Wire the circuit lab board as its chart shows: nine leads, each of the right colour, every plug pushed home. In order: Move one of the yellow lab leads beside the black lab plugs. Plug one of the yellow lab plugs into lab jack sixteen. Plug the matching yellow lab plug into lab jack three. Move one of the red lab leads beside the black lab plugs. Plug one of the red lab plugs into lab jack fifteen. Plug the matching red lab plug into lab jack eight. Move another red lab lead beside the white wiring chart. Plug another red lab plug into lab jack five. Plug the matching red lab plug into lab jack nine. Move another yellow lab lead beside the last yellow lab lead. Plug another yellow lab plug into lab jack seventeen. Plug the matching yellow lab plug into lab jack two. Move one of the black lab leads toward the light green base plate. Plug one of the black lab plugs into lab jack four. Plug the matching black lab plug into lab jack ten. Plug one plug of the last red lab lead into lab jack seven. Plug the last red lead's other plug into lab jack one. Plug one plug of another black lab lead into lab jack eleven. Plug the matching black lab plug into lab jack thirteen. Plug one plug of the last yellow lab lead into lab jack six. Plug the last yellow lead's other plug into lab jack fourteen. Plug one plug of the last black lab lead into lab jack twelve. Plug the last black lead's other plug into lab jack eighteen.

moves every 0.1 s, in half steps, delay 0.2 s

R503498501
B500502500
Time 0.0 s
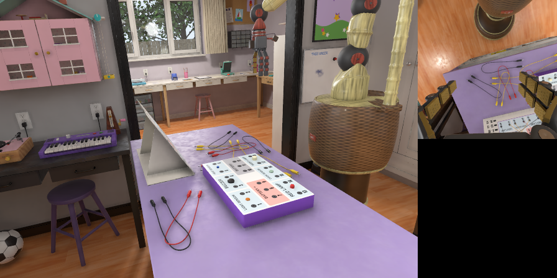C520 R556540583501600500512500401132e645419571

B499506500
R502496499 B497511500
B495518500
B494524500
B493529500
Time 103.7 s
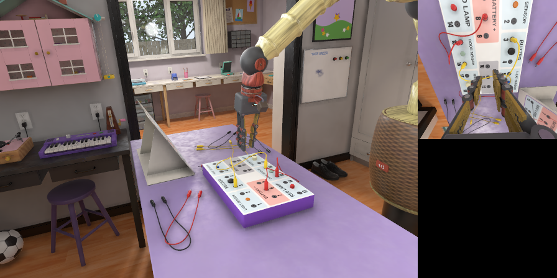C520 R523583464494598517406500466026e615456466

B516430499
B516430500
B516432500
B515434499
B514437499
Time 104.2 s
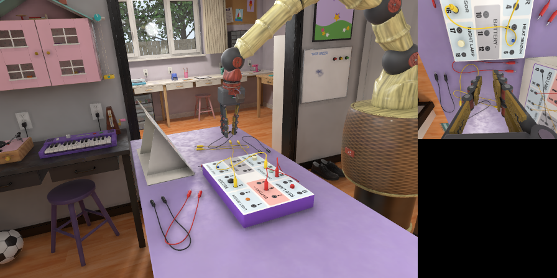C520 R511583501494598517406500466026e603456502

B513442500
B512447500
B510453499
B509460499
B507467500
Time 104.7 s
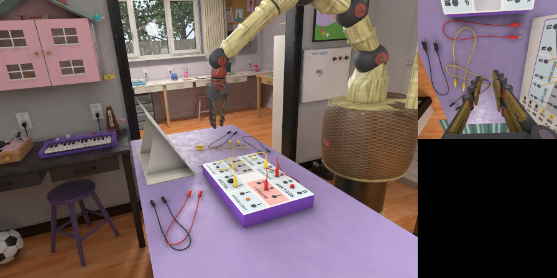C520 R500582532494598517406500466026e592456533

B506475500
B504484500
B502492500
hold
hold
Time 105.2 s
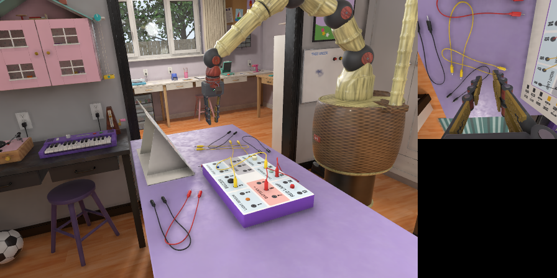C520 R495582545494598517406500466026e586456549

hold
hold
hold
R511496496498480501488
R524496486497460499500
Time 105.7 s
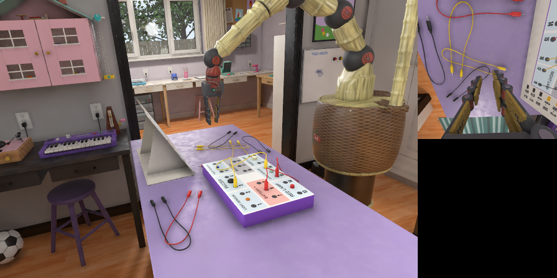C520 R495582545494598517406500466026e586456549

R538496478497442499500
R543496475496428498500
R547496473498422497500
R544496473498422497500
R544498473497422495500
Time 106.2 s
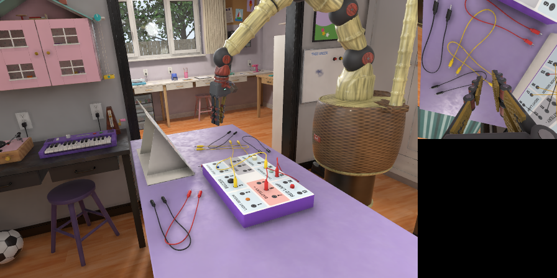C520 R503583540488599510433500426019e592451549

R544498473499422494500
R544496473499422494500
R546498472499422494500
R547498473500422496500
R547498473501422495500
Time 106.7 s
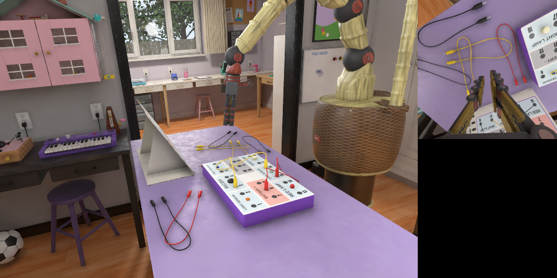C520 R515583532489599500499500400014e599445549

R547496473501422495500
R547498473501422495500
R545498474502422496500
R545496474503420498500
R547496473505420497500
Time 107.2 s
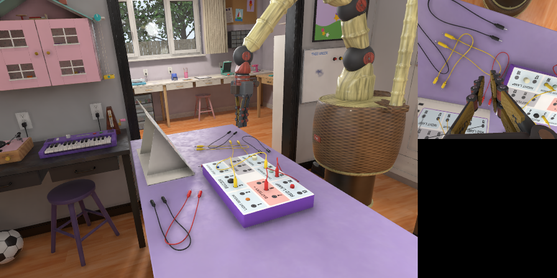C520 R527583524495600495566500425014e604442548

R547496473505422497500
R546496472503422498500
R545500474503422498500
R543510475504424500500
R542528476504430500500
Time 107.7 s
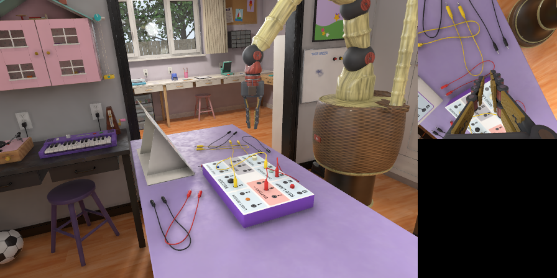C520 R539583516499600497599500489014e609440544

R530556483503452501500
R514576492500476500500
R507572501
R502550503500498500500
R504522502
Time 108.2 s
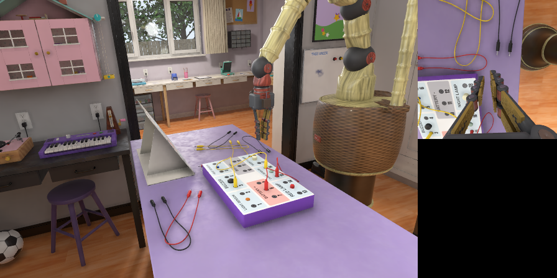C520 R546597511500600500594500533014e607444538

R504504502
hold
hold
R494522513498492501500
R489548525500484500500
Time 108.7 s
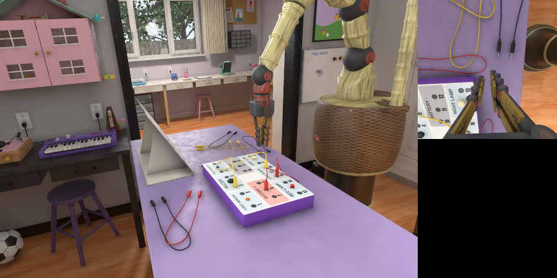C520 R546602512500600500594500534014e604448537

R489564529500480500500
R491562524500482500500
R498552517
R501536506499496503500
R504518502
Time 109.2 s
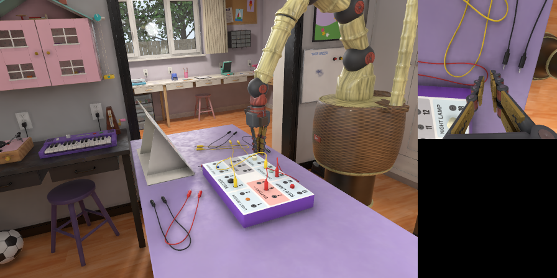C520 R543616517501600500589499546014e596456537

hold
R501502502
hold
R501504502500500500487
hold
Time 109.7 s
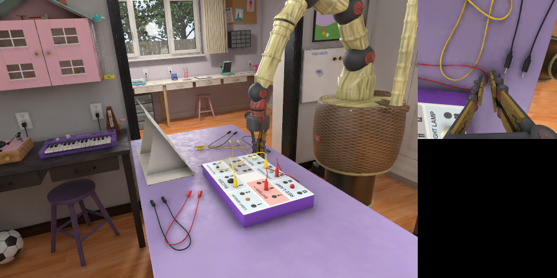C520 R543619517500600500588500547014e593460536

hold
hold
R501504502
hold
hold
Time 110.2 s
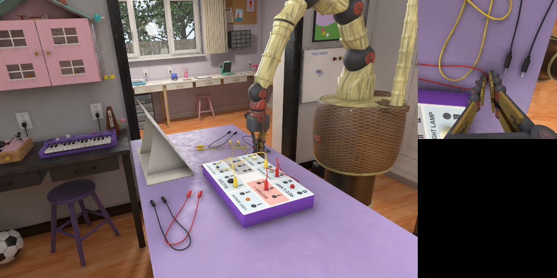C520 R544619517501600500588499547004e593460536

hold
hold
R500502500
hold
hold
R500504500
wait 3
R500490500
